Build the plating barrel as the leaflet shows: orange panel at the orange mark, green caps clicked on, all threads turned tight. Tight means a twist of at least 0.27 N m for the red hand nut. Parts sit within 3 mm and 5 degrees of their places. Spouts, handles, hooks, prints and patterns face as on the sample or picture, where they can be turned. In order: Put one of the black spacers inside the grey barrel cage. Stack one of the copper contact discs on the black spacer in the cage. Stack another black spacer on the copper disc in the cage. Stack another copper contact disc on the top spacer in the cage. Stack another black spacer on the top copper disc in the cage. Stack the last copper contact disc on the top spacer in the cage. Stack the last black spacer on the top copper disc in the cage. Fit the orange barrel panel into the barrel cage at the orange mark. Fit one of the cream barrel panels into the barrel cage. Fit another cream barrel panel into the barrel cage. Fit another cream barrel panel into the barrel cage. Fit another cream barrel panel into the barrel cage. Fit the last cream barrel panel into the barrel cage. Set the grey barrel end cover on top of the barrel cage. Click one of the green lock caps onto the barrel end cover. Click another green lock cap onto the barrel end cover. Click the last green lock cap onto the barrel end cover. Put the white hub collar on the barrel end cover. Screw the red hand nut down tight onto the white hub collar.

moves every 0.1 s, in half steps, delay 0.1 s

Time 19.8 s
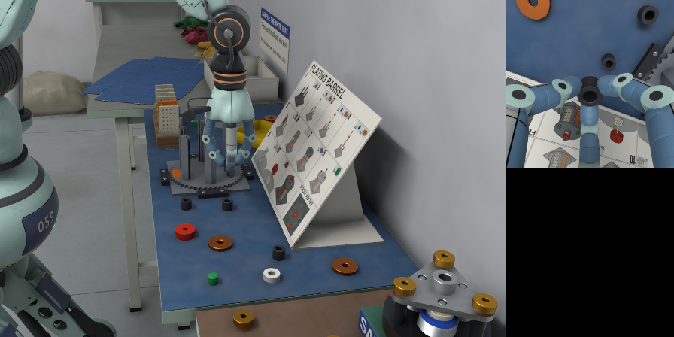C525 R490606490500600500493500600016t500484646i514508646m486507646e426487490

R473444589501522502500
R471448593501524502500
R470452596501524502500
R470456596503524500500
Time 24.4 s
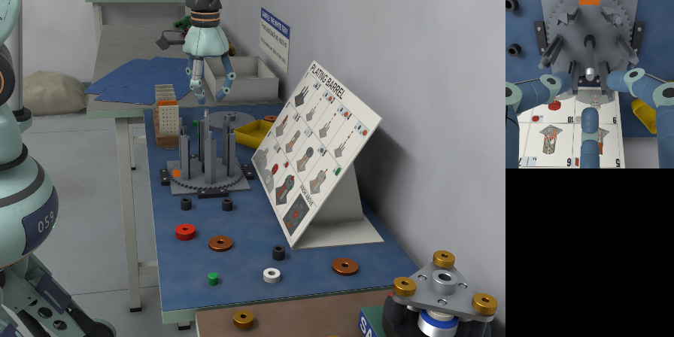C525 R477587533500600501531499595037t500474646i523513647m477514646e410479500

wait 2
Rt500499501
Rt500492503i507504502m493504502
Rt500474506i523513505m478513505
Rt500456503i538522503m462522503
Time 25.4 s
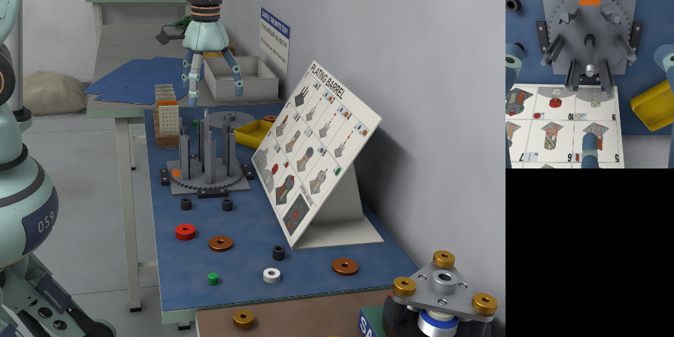C525 R477586533500600500531500595135t500424649i565538649m435538649e410479500

hold
Rt500499500
R500498500t500506501i495497500m505497500
R503492493t500514500i490494500m510494500
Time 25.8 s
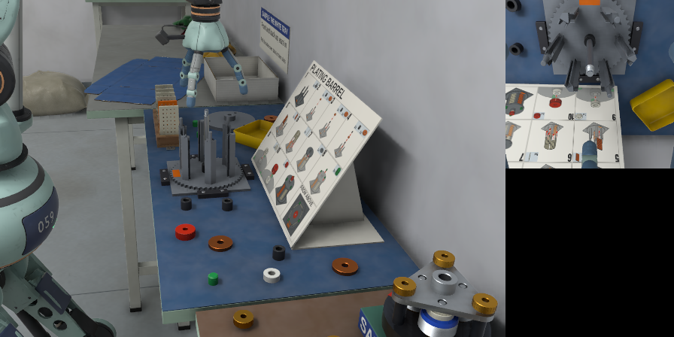C525 R477586533500600500531500595142t500417646i571541647m429541647e410479500

R507484483500498500500t500512500m510495500
R514488458500496500500t500509499i492495499m509495499
R516496434500496500500t500506499i491495499m509495499
R516506419499496498500t500505500i491495500m509494500
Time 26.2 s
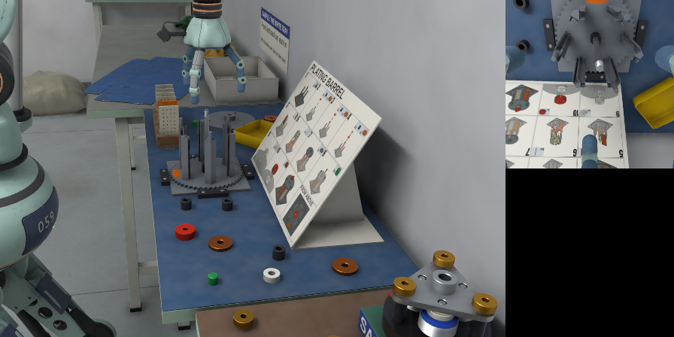C525 R479584528500600501530499595123t500431647i560535647m440535647e409479498

R514514413497494500500t500506500i490494500m510494500
R511518413498494501500t500507500i490494500m511494500
R511520413500494500500t500508500i490494500m510494500
R509522414499494498500t500508500i490494500m511494500
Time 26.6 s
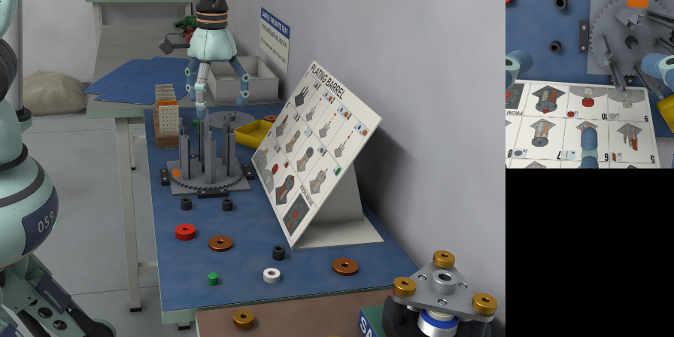C525 R482587510500600501526499596100t500438647i549528647m452528647e409479494

R509524414497494500500t500508500i490494496m510494495
R511526416497494500500t500508500i490494493m510494492
R513528416497494500500t500508500i489494488m507496493
R517528418497494500500t500511497i495497494m504498494
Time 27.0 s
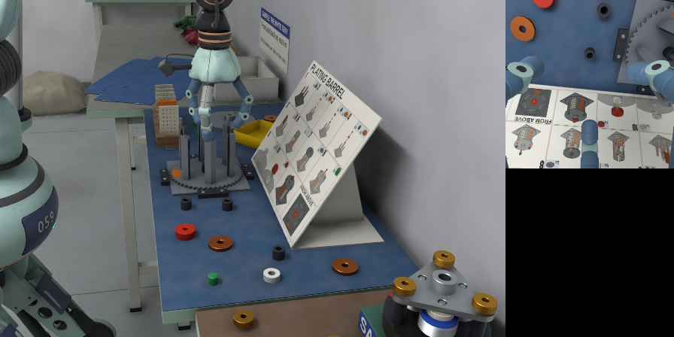C525 R484592491500600501522499598073t500448647i536521643m465520643e412480491

R519530420500496500500t500512493i496498495m504498495
R523532419500496500500t500512490i499499498
R528532423497494500500t500505495
R535534425497494500500t500503495m500500499
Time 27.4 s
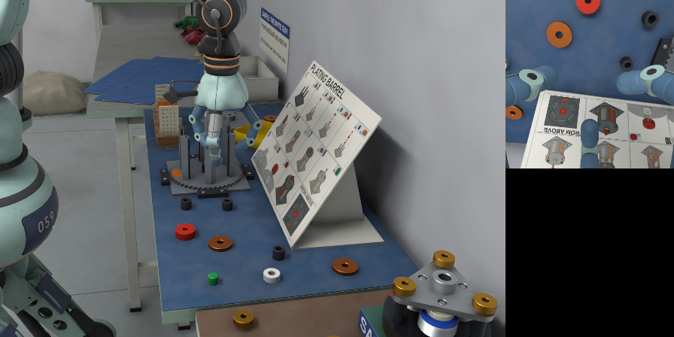C525 R488598473500600501518499598054t500462640i529517635m471517636e420484486

R537536429499494498500t500502496
R544538434499494498500t500502500i497498498m503498498
R551538438499494498500t500499502i500500499m500500499
R557540446499494498500t500501500i499500500
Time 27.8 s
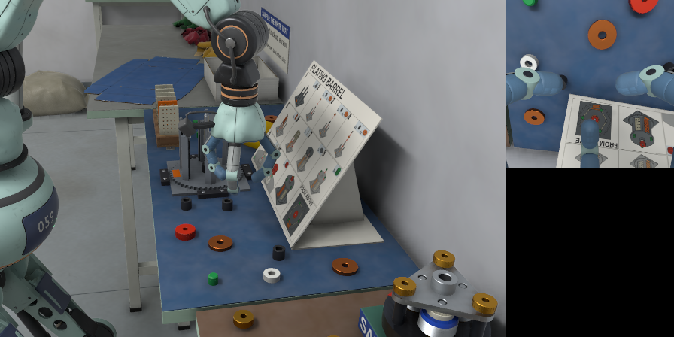C525 R497606458500600501513499599051t500466635i529516634m471517634e431491479

R563540454499494498500t500501498i501501501m499501501
R569540462497496500500
R573538472497496500500
R576538482499494498500t500500499
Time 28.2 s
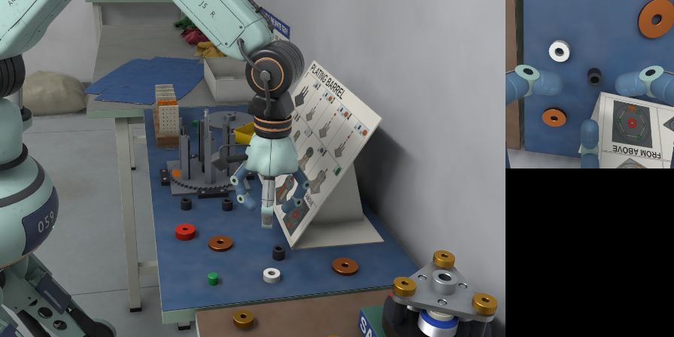C525 R513616446499600500509500600050t500467635i528516634m471517634e446507471

R578538488500494497500
R580540494499494498500
R580540501499494498500
R576540506
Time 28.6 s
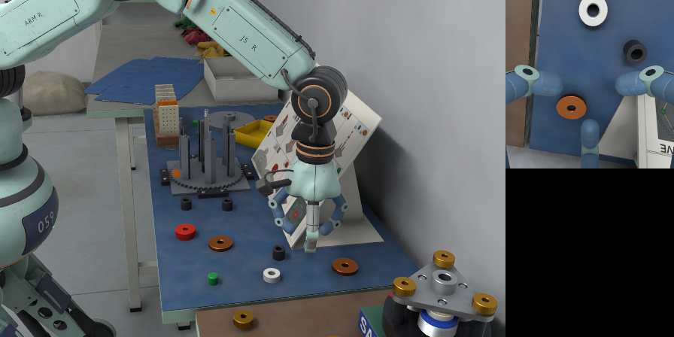C525 R528624444499600500504500600050t500467634i528516634m471517635e455520469

R567538511500496497500
R546532509
R524524505499498498500
R510512503500498500500
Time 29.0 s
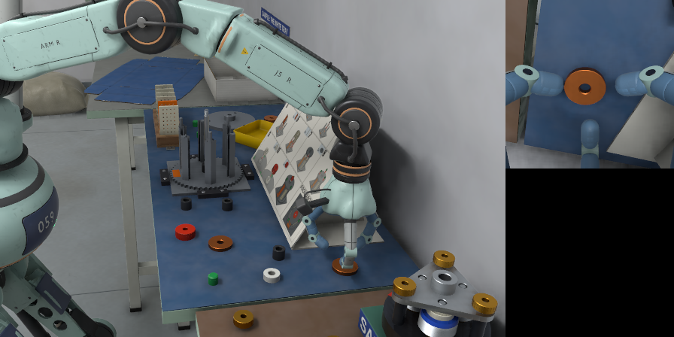C525 R542632446500600500501500600050t500467634i528516634m471517635e464538469

hold
R500500500
hold
hold
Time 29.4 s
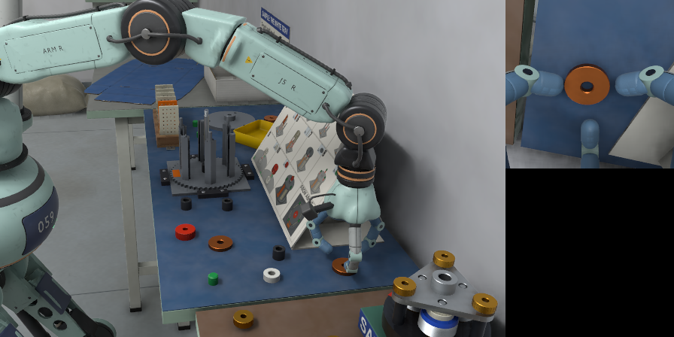C525 R543633446500600500500500600050t500467634i528516634m471517635e464541469

R502504499
R502508499
R502510499
R500510500
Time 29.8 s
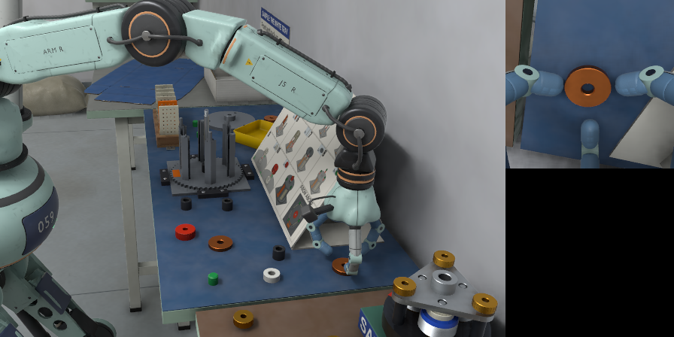C525 R543634446500600500501500600050t500467634i528516634m471517635e465542469

R500512500
R500512500
R500510500
R500510500
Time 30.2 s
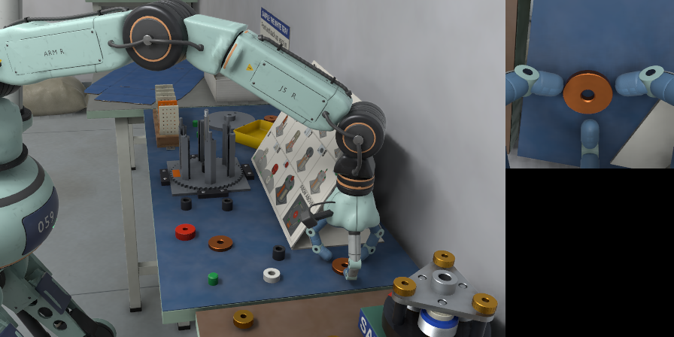C525 R543637446500600500501500600050t500467634i528516634m471517635e465543469

R500510500
R500510500
R500500500
hold
hold
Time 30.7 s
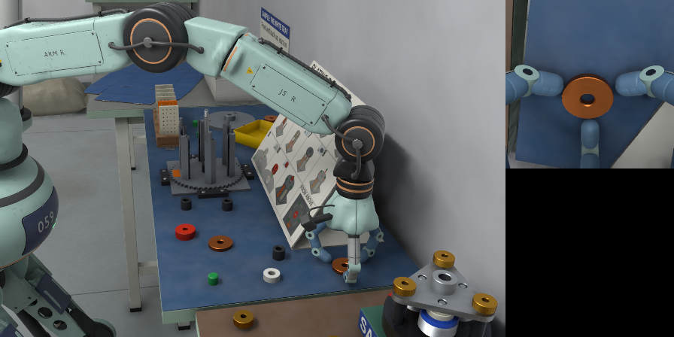C525 R543638446500600500501500600051t500467634i529516634m471517635e465544468

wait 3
R500504500t500501499i498499498m502499498
R500510500t500505498i496498498m504497498
R500512500t500505499
R500512500i495497500m504497500
R500514500500500500500t500497501m504498500
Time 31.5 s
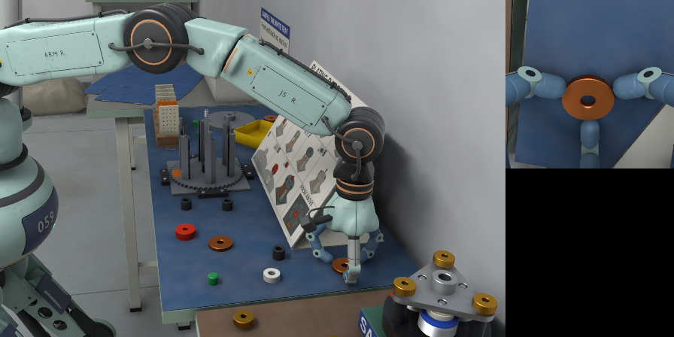C525 R543639446500600500501500600044t500470632i526515632m474515632e465545468

R498516501i501500501m504498501
Rt500499501i498499500m502499500
Rt500503500i495498498m505498498
Rt500506499i491496497m508496496
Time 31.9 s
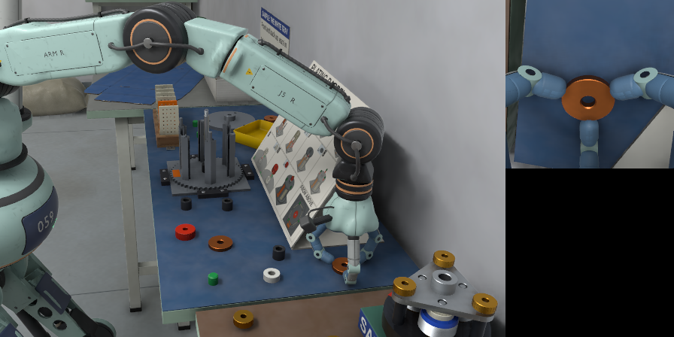C525 R543639446500600500501500600040t500470632i524513631m477513631e465545469

Rt500506499i491495496
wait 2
R498506501i492496497
R498496501
R498482501
R492468499t500505498m508496496
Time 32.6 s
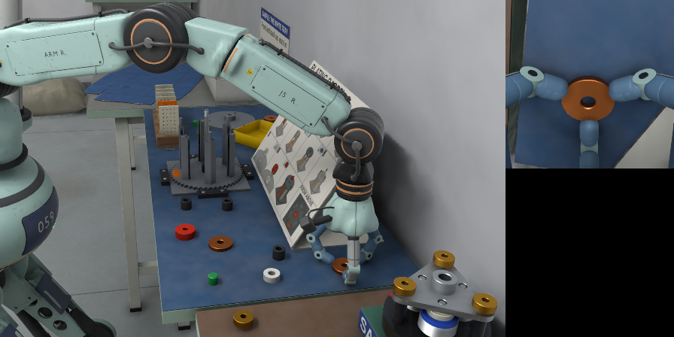C525 R543639446500600500500500600039t500471632i523513631m477513631e465544469

R465458493500502500500
R439456490500504500500
R418454493500506500500i492495496
R406454499500508500500
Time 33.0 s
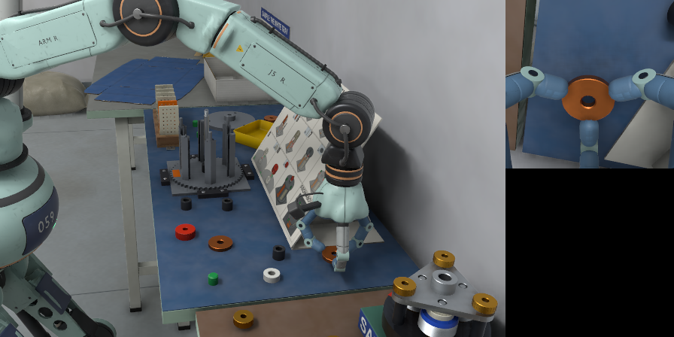C525 R536631445500600500502500600038t500471633i523513631m477513631e461531469

R404456508501508502500
R403456516501506502500
R410456528500506503500
R413456541500508503500
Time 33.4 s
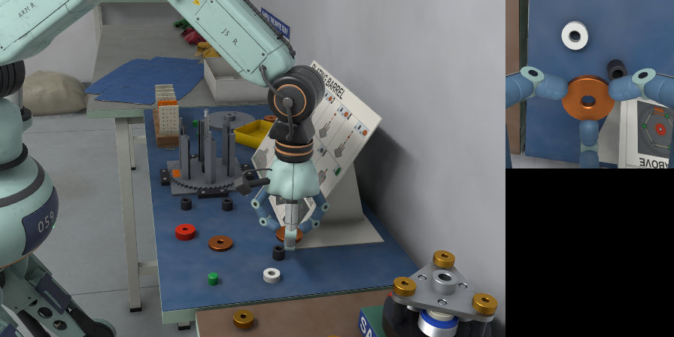C525 R513620447501600500508500600038t500471633i523513631m477513631e444504472

R421456555501508502500
R431456565501506502500
R441456575501506502500
R449458584501506502500t500506497i493496497m507495497
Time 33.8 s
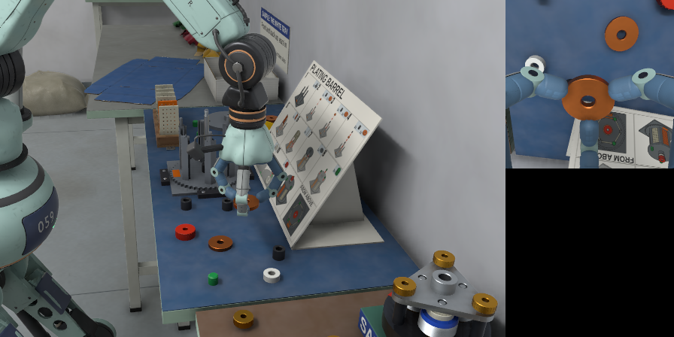C525 R497612457501600500513500599038t500471633i523513631m477513631e433493478

R457460590500508503500
R465462595501508502500
R474464598501506502500
R479466601501506502500
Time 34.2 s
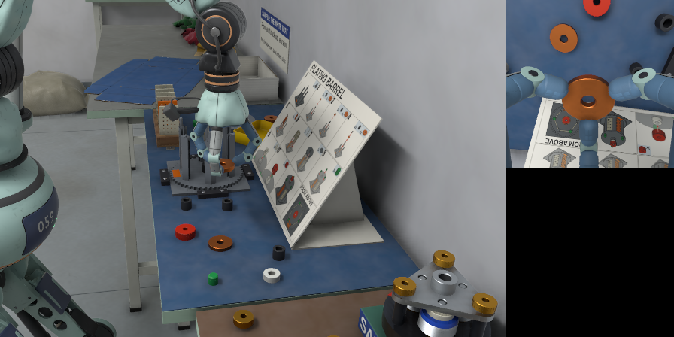C525 R487603476501600499518500598038t500471632i523513632m477512632e421484486

R485470602501506502500
R486472604501508502500
R489472607503508500500
R490474606503506500500
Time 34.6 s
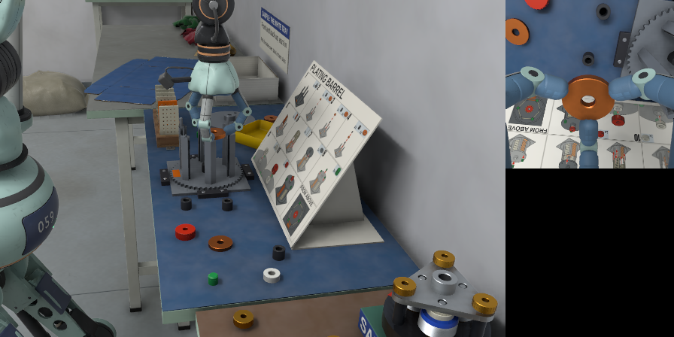C525 R483597498500600499524501597038t500471632i523513632m477512632e414481493

R489480604503506500500
R490486606503508500500
R486494597501506502500
R483504586501506502500
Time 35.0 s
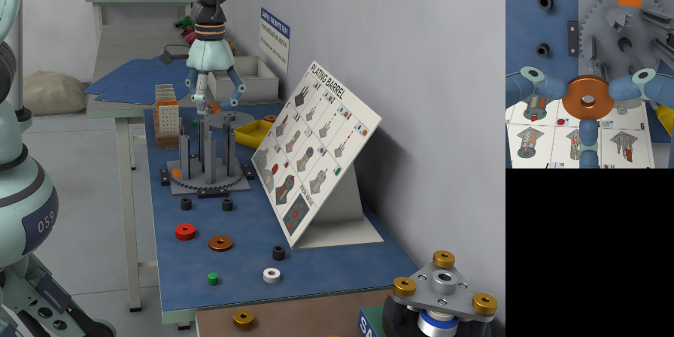C525 R480592521501600500529500596038t500471632i523513632m477512632e412480498

R488514558
R491518529
R496514508
R498504501
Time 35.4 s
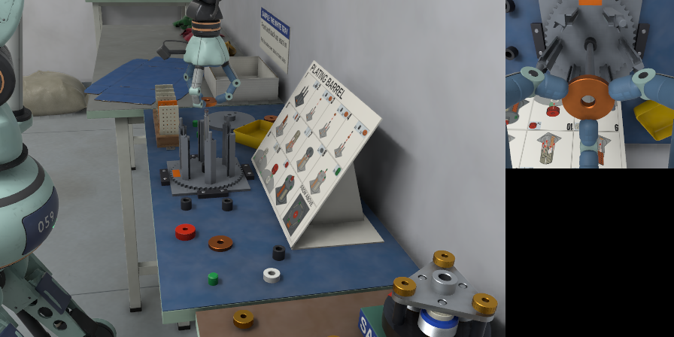C525 R477595534500600500532500595038t500471632i523513632m477512632e414481502

hold
hold
R503508500i493495496
R503516500
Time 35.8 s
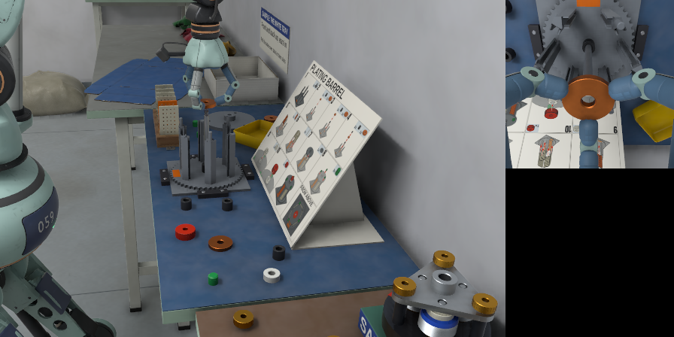C525 R477595534500600500531500595038t500471632i523513632m477512632e414481502

R502520499
R502520499
R500524500
R500528500
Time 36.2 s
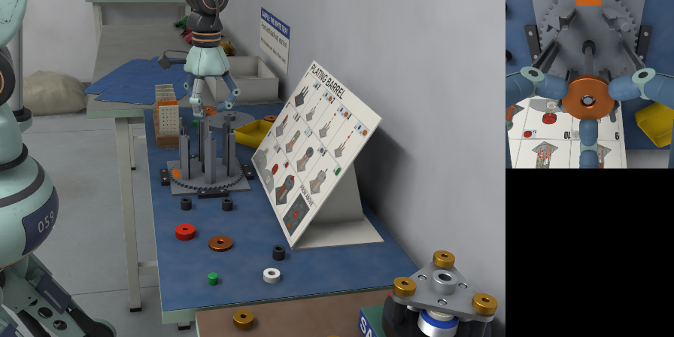C525 R477601534500600500531500595038t500471632i523512632m477512632e417483503

R500540500
R500554500
R500558500
R500554500
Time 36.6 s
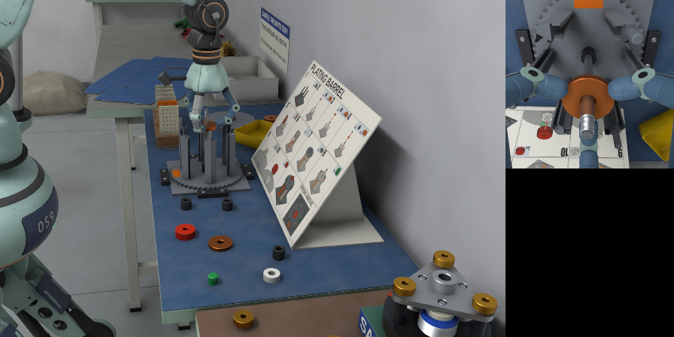C525 R477611534500600500531500595038t500471632i524512631m477512632e423486506

R500540500
R500524500
R500510500
hold
